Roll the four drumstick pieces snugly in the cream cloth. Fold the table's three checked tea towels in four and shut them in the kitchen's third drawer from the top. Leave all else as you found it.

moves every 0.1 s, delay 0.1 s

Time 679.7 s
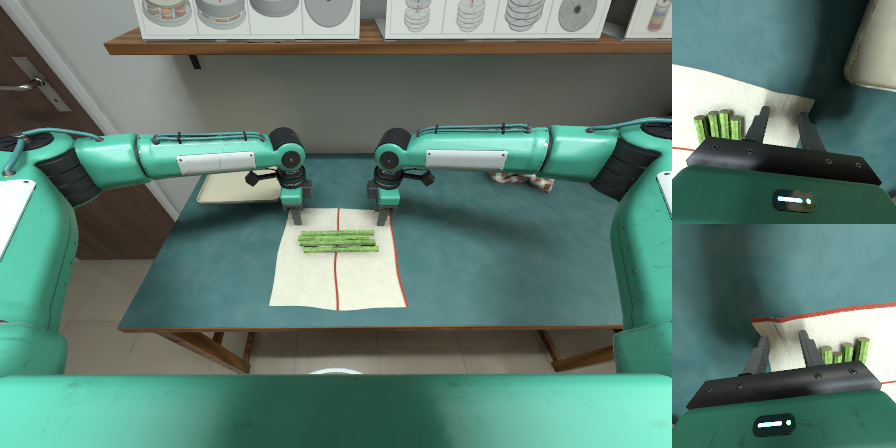C551 R529631360500600500500500400043e610554319 L472631361500600500500500600042e388559323 E500550

R500500496 L500500496
hold
hold
hold
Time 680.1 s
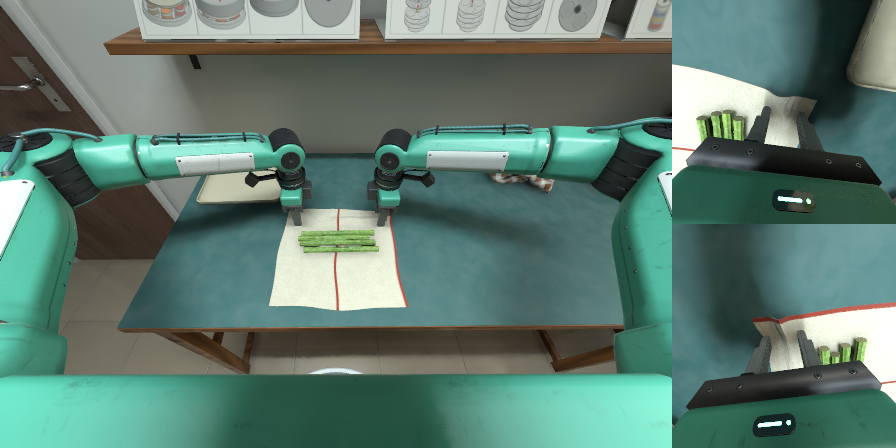C551 R529631359500600500500500400040e611554319 L472631360500600500500500600039e388559323 E500550

hold
R500500498500500500496 L500500498500500499496
R500500497 L500500497
R501500496500500500494 L500500497500500500495
L500500497
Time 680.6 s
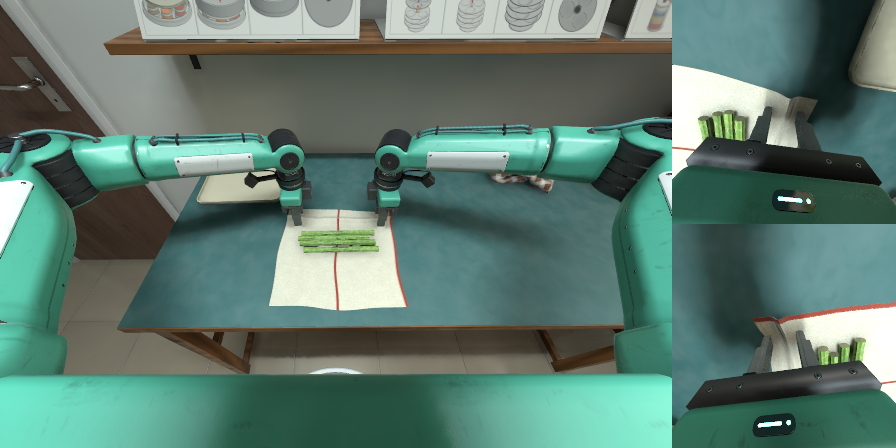C551 R529631358500600500500500400030e611554319 L472631360500600500500500600031e388559323 E500550

R500501497500500500496 L500500497500500500495
R500501496 L500500496
R500500496500500500496 L500500496500500500496
R500500496 L500500496
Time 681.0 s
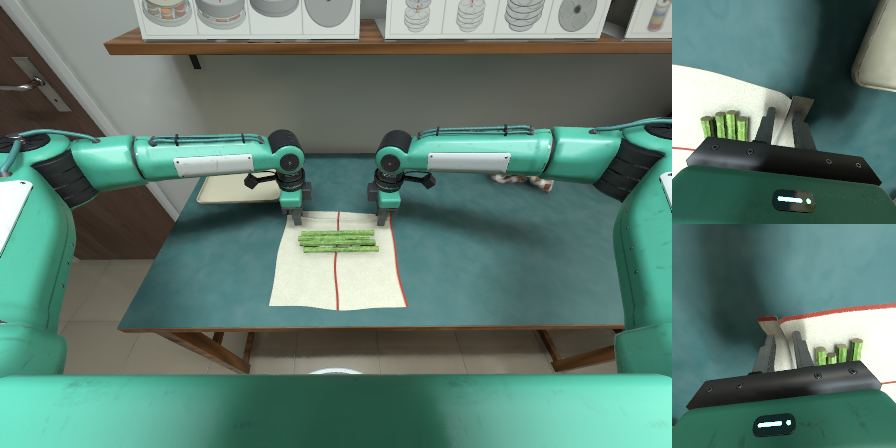C551 R529631357500600500500500400022e611554319 L472631359500600500500500600022e388559323 E500550

R500501496500500500495 L500500497500500500496
R500501495 L500500496
R500501496500500500496 L500500496500500500495
R501501496 L500500496
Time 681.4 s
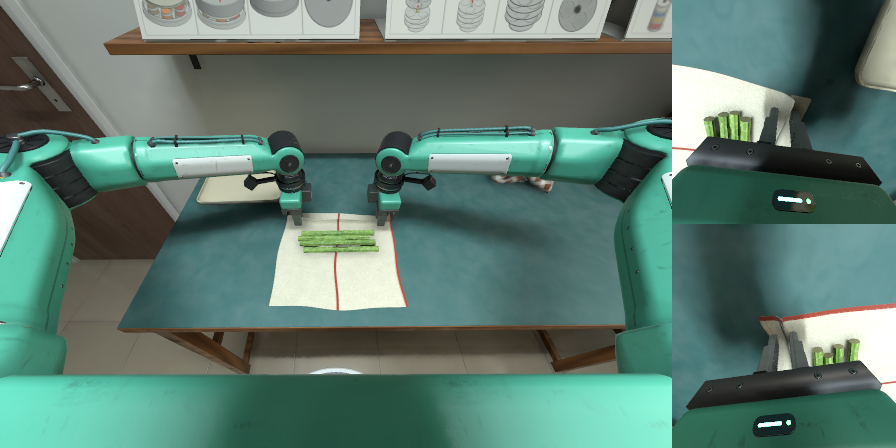C551 R529631356500600500500500400014e612554318 L472631357500600500500500600013e387559323 E500550

R501501496500500500493 L499500496500500500493
R500501494499500500493 L499500495500500500493
R500501494 L500500495500500500495
R500501495500500500495 L500500496
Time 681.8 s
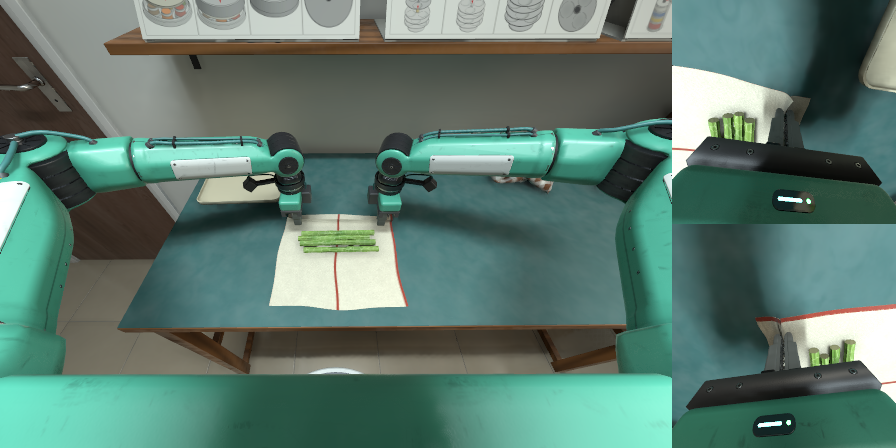C551 R529631355500600500500500400003e612554318 L472631356500600500500500600002e387559322 E500550

hold
hold
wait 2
R500497497 L500497497
R500494496 L500493496
